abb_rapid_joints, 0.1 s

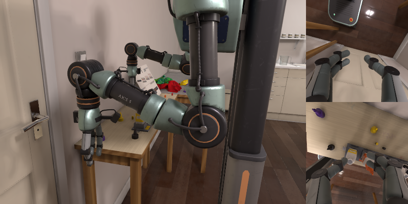R joints 5 34 103 36 -106 78, 434 -394 210, 0 0 -100, 34 -94 0, 45, tips 0 -31 145, 12 31 146, -12 31 147. L joints -13 6 126 6 -113 -74, 329 253 183, -1 0 -100, -22 98 0, 34, tips 0 26 145, 12 -25 146, -12 -25 146. Torso joints 893. Base. Camera 29 760 513, 23 -93 -28, -97 -24 2
T_ROB_R: MoveAbsJ [5.0,34.3,103.5,35.8,-106.0,77.8], vmax, fine, tool0;
T_ROB_R: g_MoveTo 45.0;
T_ROB_R: Set_thumb [0.0,-31.2,145.3];
T_ROB_R: Set_index [11.5,31.0,146.3];
T_ROB_R: Set_middle [-11.5,30.9,146.9];
T_ROB_L: MoveAbsJ [-13.5,5.7,126.0,6.0,-112.5,-73.7], vmax, fine, tool0;
T_ROB_L: g_MoveTo 33.7;
T_ROB_L: Set_thumb [0.0,25.8,145.4];
T_ROB_L: Set_index [11.5,-24.9,146.4];
T_ROB_L: Set_middle [-11.5,-25.2,146.4];
Set_torso [893.0];
Set_base [0.0,0.0,0.0];

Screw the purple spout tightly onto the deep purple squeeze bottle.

T_ROB_R: MoveAbsJ [9.1,21.6,100.0,22.5,-108.4,49.8], vmax, fine, tool0;
T_ROB_R: g_MoveTo 45.3;
T_ROB_R: Set_index [11.5,31.2,146.2];
T_ROB_L: MoveAbsJ [-13.6,5.7,126.1,6.0,-112.5,-73.7], vmax, fine, tool0;
T_ROB_L: g_MoveTo 34.3;
T_ROB_L: Set_thumb [0.0,26.4,145.3];
T_ROB_L: Set_index [11.5,-25.0,146.3];
T_ROB_L: Set_middle [-11.5,-25.6,146.2];
